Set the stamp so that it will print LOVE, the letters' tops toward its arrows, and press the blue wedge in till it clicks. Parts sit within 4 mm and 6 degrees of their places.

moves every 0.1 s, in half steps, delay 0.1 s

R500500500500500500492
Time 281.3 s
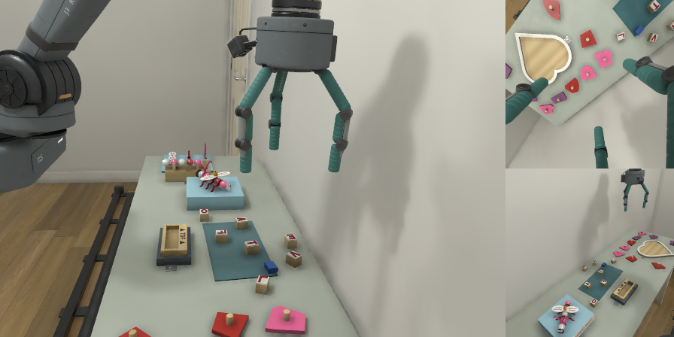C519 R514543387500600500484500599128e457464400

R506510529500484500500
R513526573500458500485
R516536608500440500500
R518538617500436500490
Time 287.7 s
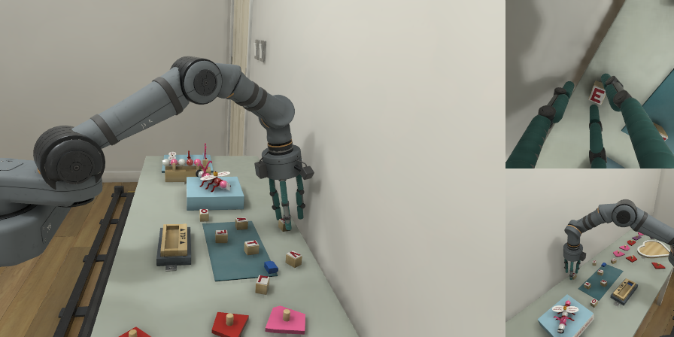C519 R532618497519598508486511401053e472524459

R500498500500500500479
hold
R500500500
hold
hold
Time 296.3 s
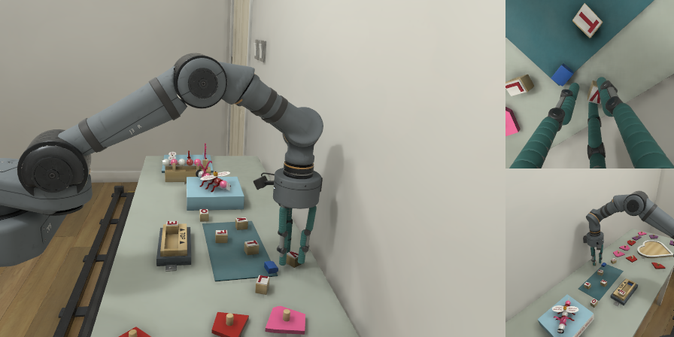C519 R528619450500600500477500597036e477521433

R496440501
R475428505
R448436511500496500500
R421456517500482500500
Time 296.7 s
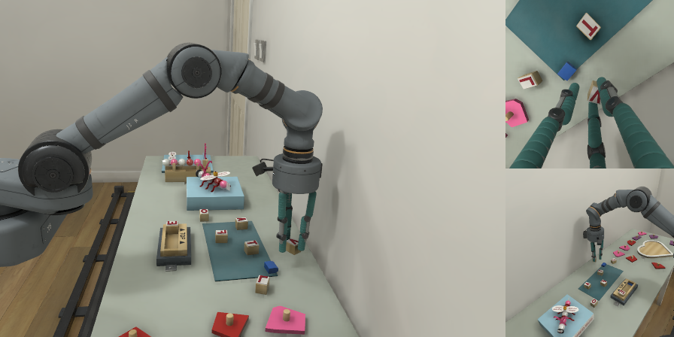C519 R526609450501600501477500597036e473515432

R404474520499466502500
R395490521499456502500
R390498522499452502500
R388502523499450504500
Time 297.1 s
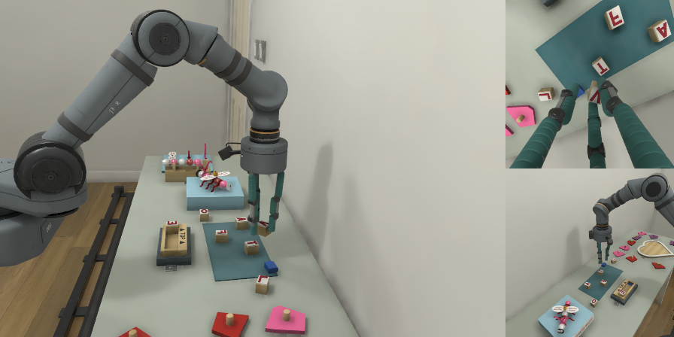C519 R507602454502600501456500590036e458502431

R390502524499450504500
R390502524499450502500
R390500522499452502500
R390500522501452504500e444482491
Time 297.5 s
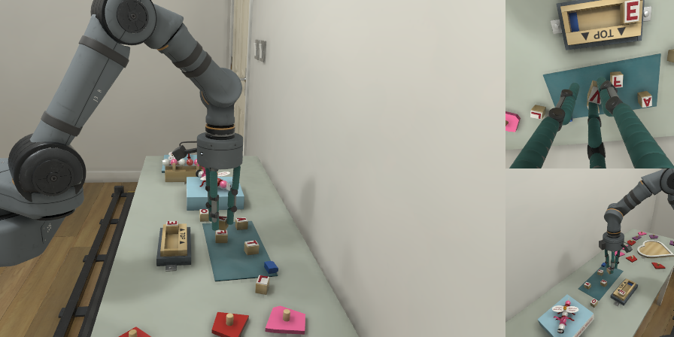C519 R483602459502600500426501568036e444494430

R394502523501452504500e449488490
R413512517499460502500
R437520514499472502500
R468516509501486503500
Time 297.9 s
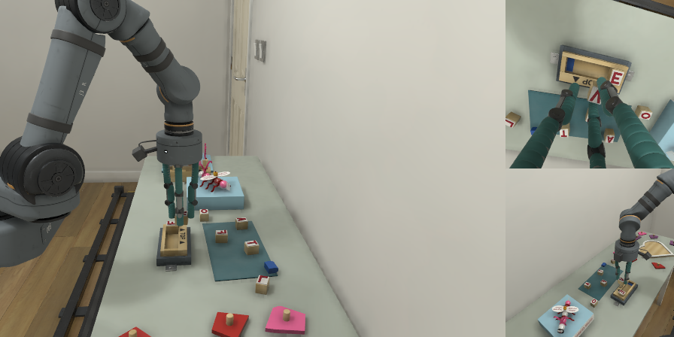C519 R461603463502600500408501539036e432491428

hold
hold
R502500501
hold
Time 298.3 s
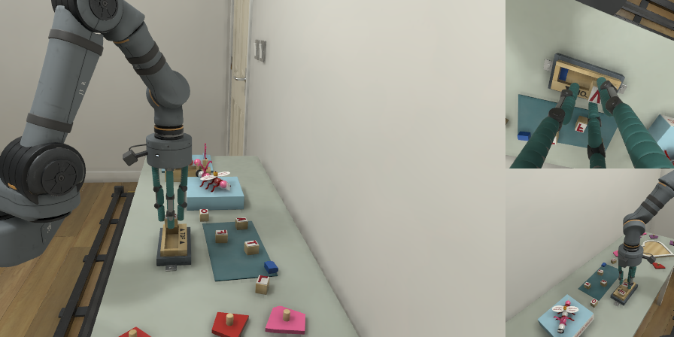C519 R457605464500600501406500533036e431491429

hold
R500516500
R502530501497500501500
R502528501
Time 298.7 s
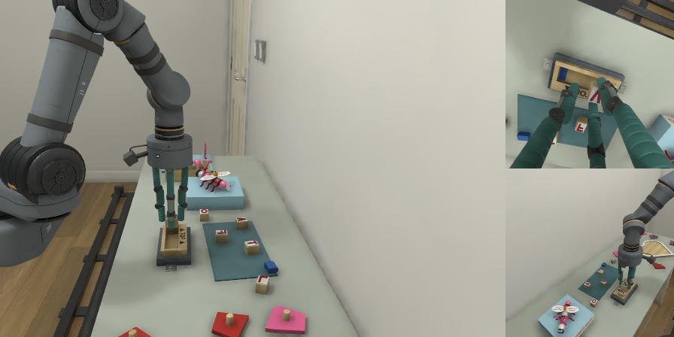C519 R457606464501600501406500534036e432491430

R499520502
R497518501
R499518502
R500512500
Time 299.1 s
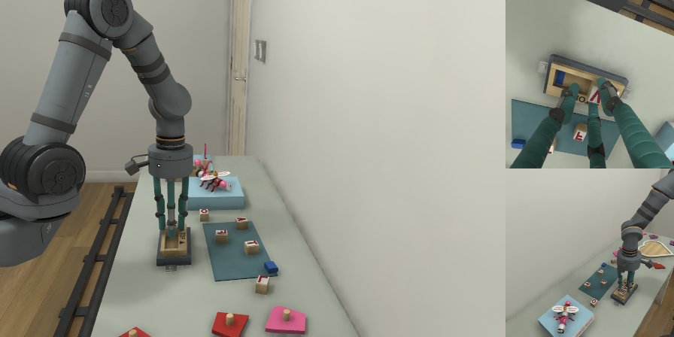C519 R458612465500600500406500534036e435494434

R500504500
hold
hold
R500500500500500500511
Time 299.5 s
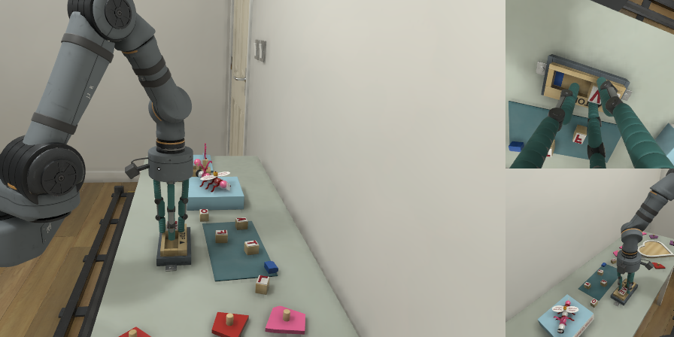C519 R458613465500600500406500534036e435494434

hold
hold
hold
hold
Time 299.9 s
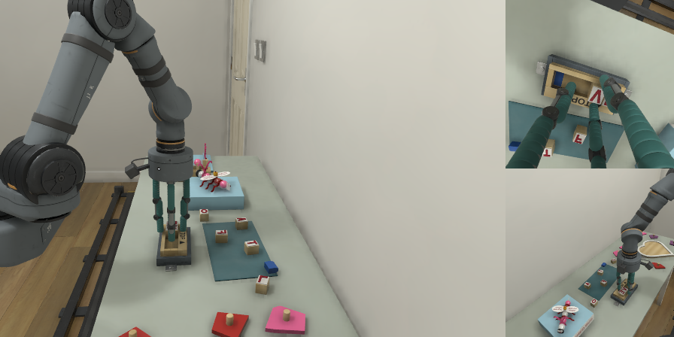C519 R457613465500600500406500534047e435494434

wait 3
R500472500
R502446507
R517448539500504500500
R535468576500514500503
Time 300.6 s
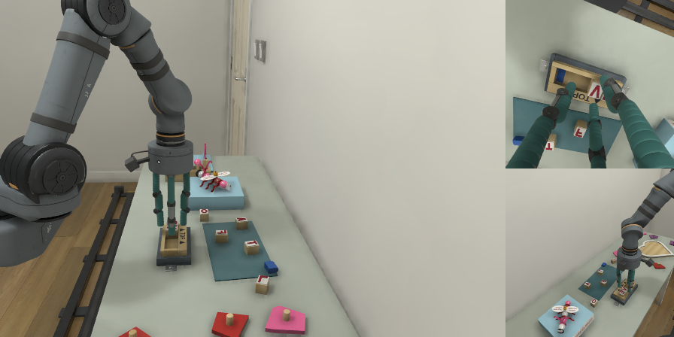C519 R458608465500600500406500534047e433492432

R547492599498528499500
R550506608498542499505
R549510610500550500500
R548512607501552498500
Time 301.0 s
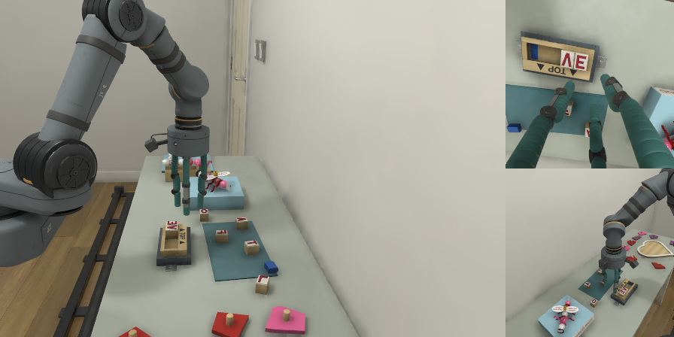C519 R466604484500600499414500551052e439496445

R543524591501544498500
R534530572501534498500
R519522540503518499500
hold
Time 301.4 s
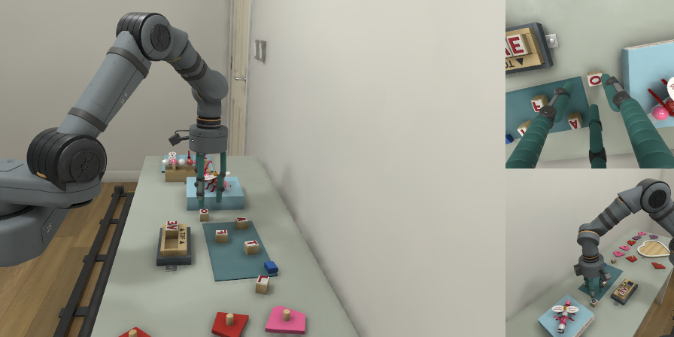C519 R475608504499600498435500576052e447505462

R500500500
hold
R500502500
R500512500501498498500
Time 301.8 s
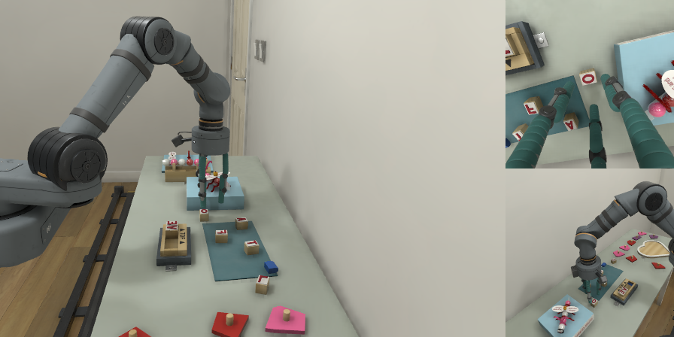C519 R476609505499600500437500578052e448506463

R501524498501496496500
R501528498501496498500
R500526500
R500526500
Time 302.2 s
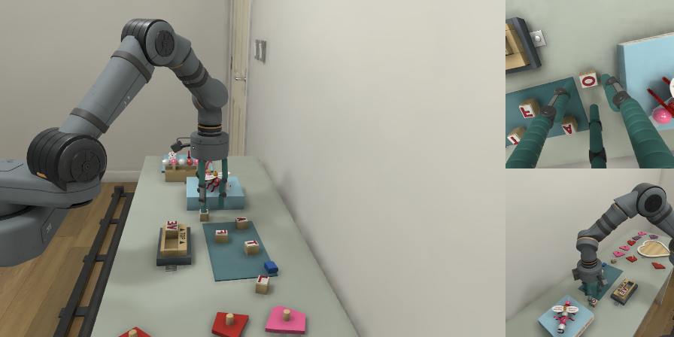C519 R476614505501600500435500576052e448507464

R500524500
R500514500
hold
hold
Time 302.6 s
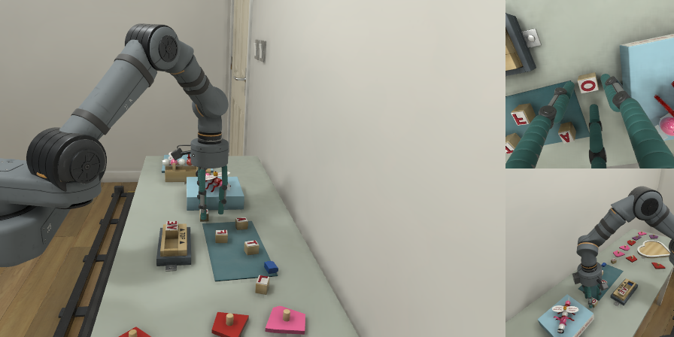C519 R476618505501600500435500576052e449509466

R500500500500500500481
R500500500
hold
hold
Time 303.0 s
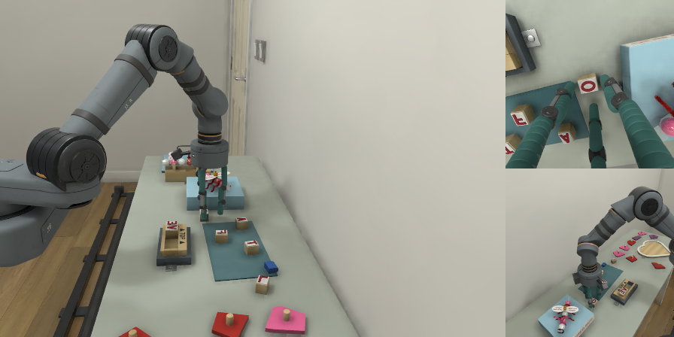C519 R476618505501600500435500576045e449509466

hold
hold
hold
hold
R500470500
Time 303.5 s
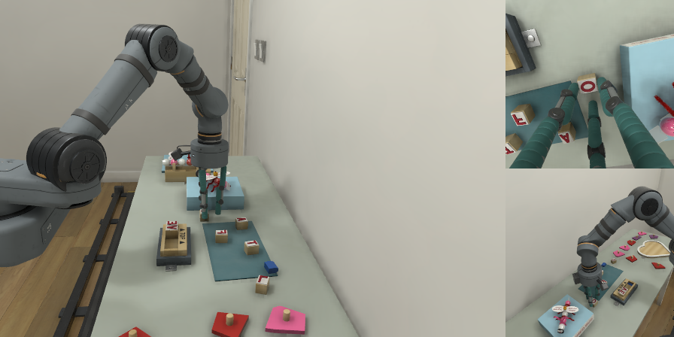C519 R476618505501600500435500576036e449509466

R499442496
R490428472500504500500
R479434447500514500500
R474456431500536500500
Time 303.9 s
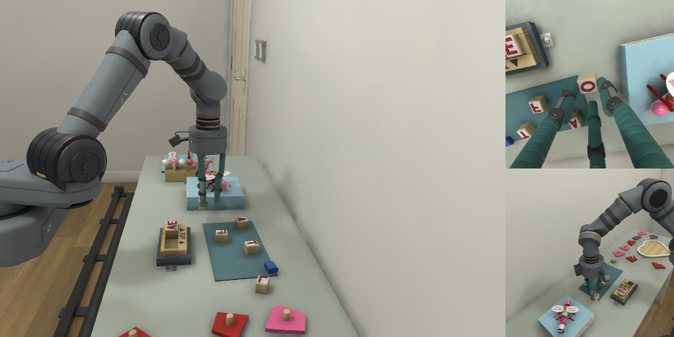C519 R474607501501600501437500578036e446504461

R472478428497560501500
R475494433497570501500
R476500436497572501500
R476502436499574502500
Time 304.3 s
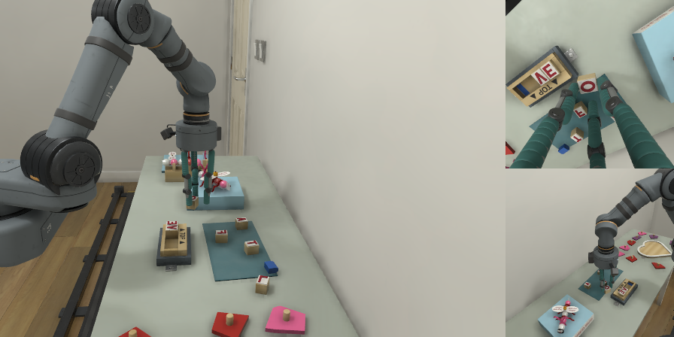C519 R469602486502600500475500597036e440496448

R476502436500574500500
R476500436498572499500e480490452
R476500438497572501500
R476500436499572502500
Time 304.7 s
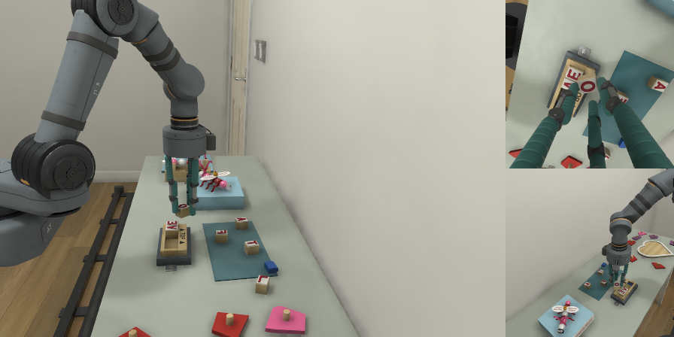C519 R464602472501600499530501595036e436493437

R479502439500570500500
R481512446500562500500
R482520457498550499500
R489516476498530499500
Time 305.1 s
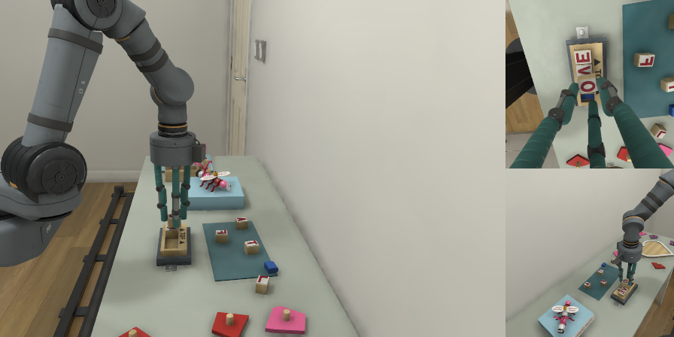C519 R459604460501600499571500570036e432490428

hold
hold
hold
R502514501501498503500
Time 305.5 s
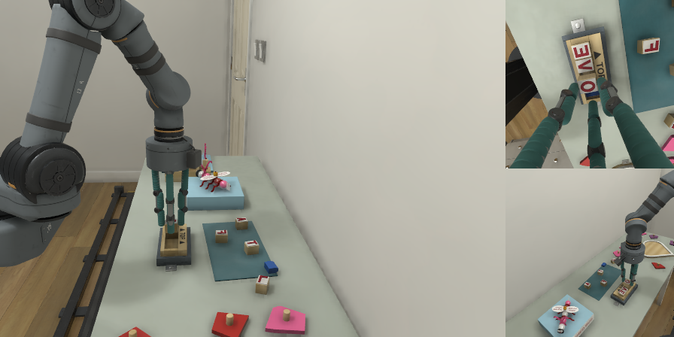C519 R459605458501600499577500564036e431490427

R502528501
R502528501
R500520500
R500518500500500500500
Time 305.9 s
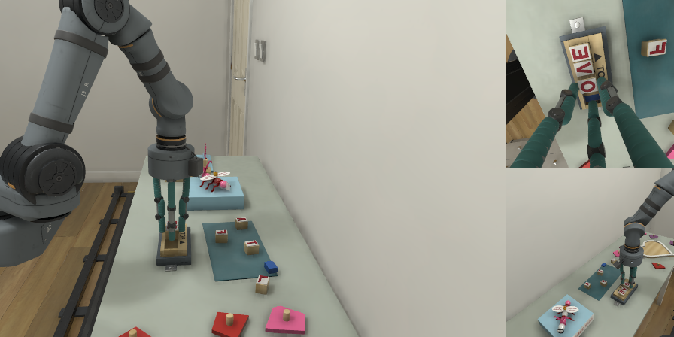C519 R459610458500600499576501565036e434492429

R499518502
R499512502
hold
hold
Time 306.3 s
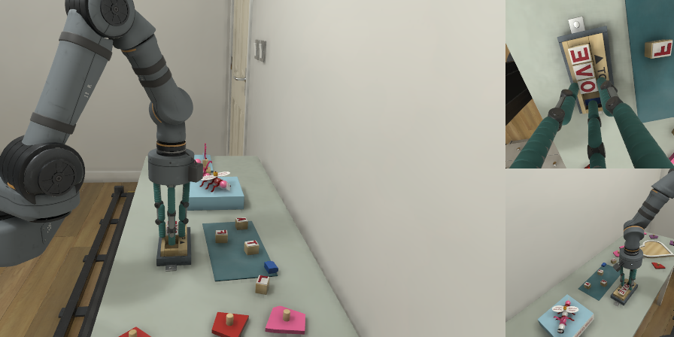C519 R459613459500600499576501565036e435493431

R500502500499500502511
hold
hold
hold
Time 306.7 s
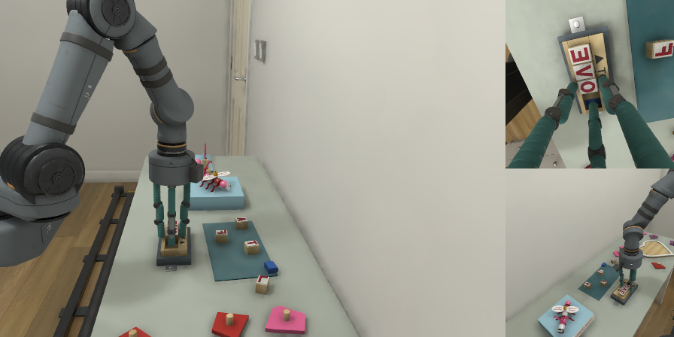C519 R459613459499600499576502565046e436493432

hold
hold
R500470500
R506444495
R537448476501498498503
